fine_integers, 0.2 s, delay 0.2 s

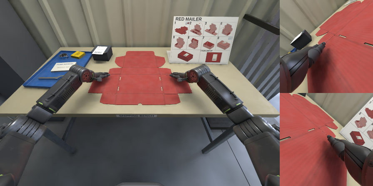R 662 -227 763, 5 12 -99, 99 13 7, 27, tips 46 87 62, 22 122 80, 4 131 83, -15 123 80, -34 103 71. L 664 230 764, 6 -12 -99, -99 14 -7, 25, tips 47 -87 62, 22 -121 81, 4 -129 85, -15 -122 81, -33 -102 74. Base. Head 0 47. Camera 132 0 1260, 68 0 -73, 0 -100 0
66248,-22713,76308,-20349,-23327,-1921,2658,4643,8709,6239,2233,12176,8020,412,13079,8347,-1466,12285,8049,-3373,10302,7149,66450,23043,76412,20302,-23405,1972,2529,4670,-8705,6219,2238,-12060,8095,423,-12927,8543,-1505,-12185,8137,-3339,-10161,7375,0,0,0,16,8216

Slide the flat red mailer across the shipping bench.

64315,-22011,76119,-20197,-23310,-1547,2545,4650,8705,6241,2237,12292,7928,312,12879,8647,-1465,11989,8383,-3381,10303,7146,64360,22280,76090,20042,-23450,1603,2288,4709,-8673,6265,2245,-12057,8100,322,-12544,8820,-1505,-12142,8187,-3381,-10303,7153,3,8,1,-7,8216
